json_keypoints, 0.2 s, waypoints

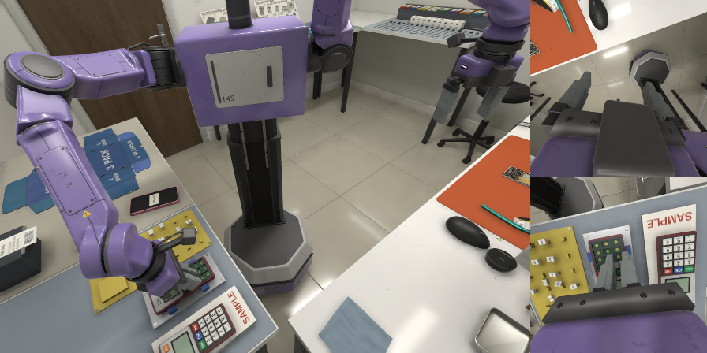R 541 -178 43, -17 31 -94, 87 49 0, 14. L 349 472 257, 0 0 -100, 0 -100 0, 94. Base. Camera 807 -6 559, -74 3 -67, 11 99 -7
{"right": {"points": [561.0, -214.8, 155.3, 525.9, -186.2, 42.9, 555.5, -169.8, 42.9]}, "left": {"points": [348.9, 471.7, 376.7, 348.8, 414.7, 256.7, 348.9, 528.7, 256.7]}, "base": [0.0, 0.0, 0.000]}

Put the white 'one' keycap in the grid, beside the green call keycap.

{"right": {"points": [561.4, -214.8, 154.1, 519.6, -189.8, 41.8, 562.3, -166.2, 41.7]}, "left": {"points": [349.0, 471.7, 376.7, 349.0, 414.7, 256.7, 349.0, 528.7, 256.6]}, "base": [-0.1, 0.0, 0.000]}
